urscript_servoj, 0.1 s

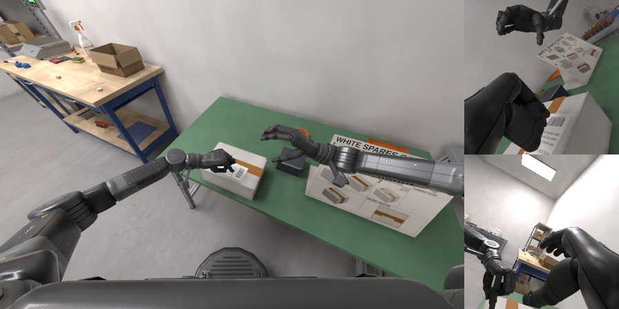R joints 86 68 -116 111 38 39 43, 406 -130 308, 21 83 -52, 30 45 84, 80, tips 15 -1 124, 21 94 126, 4 94 126, -13 95 122, -28 95 107. L joints 44 38 -67 92 130 -32 -81, 429 -5 154, 10 -62 -78, -12 77 -62, 0, tips 21 -43 80, 18 -45 123, 6 -44 74, -10 -40 66, -22 -39 59. Torso joints 379. Base. Head -1 50. Camera 69 -3 687, 64 0 -77, -1 -100 0
servoj([1.4955, 1.1906, -2.0178, 1.9316, 0.6606, 0.6887, 0.7565]) # right
rq_move(42) # right
set_thumb([0.015, -0.001, 0.124]) # right
set_index([0.021, 0.094, 0.126]) # right
set_middle([0.004, 0.094, 0.126]) # right
set_ring([-0.013, 0.095, 0.122]) # right
set_little([-0.028, 0.095, 0.107]) # right
servoj([0.7623, 0.6718, -1.1745, 1.6095, 2.2620, -0.5609, -1.4198]) # left
rq_move(255) # left
set_thumb([0.021, -0.043, 0.080]) # left
set_index([0.018, -0.045, 0.123]) # left
set_middle([0.006, -0.044, 0.074]) # left
set_ring([-0.010, -0.040, 0.066]) # left
set_little([-0.022, -0.039, 0.059]) # left
set_torso([0.379])
set_base([0.000, 0.000, 0.0000])
set_head([-0.0088, 0.8758])

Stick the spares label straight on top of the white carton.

rq_move(43) # right
set_ring([-0.012, 0.094, 0.122]) # right
servoj([0.7997, 0.7930, -1.1520, 1.6970, 2.3164, -0.6024, -1.3894]) # left
set_thumb([0.022, -0.044, 0.081]) # left
set_index([0.018, -0.046, 0.123]) # left
set_ring([-0.010, -0.040, 0.067]) # left
set_base([0.000, 0.000, 0.0004])
